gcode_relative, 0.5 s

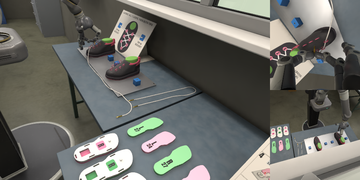R 592 101 110, 42 -11 -90, -67 63 -39, 0, tips 0 -13 158, 30 95 176, 0 8 160, -30 95 176. Base. Camera 50 -923 532, 56 59 -58, 76 -64 9

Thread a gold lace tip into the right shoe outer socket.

G91 G1 X2.8 Y-3.1 Z-4.3 A-0.2 B-0.2 C0.9 S0.0
M100 (thumb) 0.0 -4.1 2.1
M100 (index) 0.0 0.9 -1.0
M100 (middle) 0.0 5.9 4.1
M100 (ring) 0.0 0.9 0.1
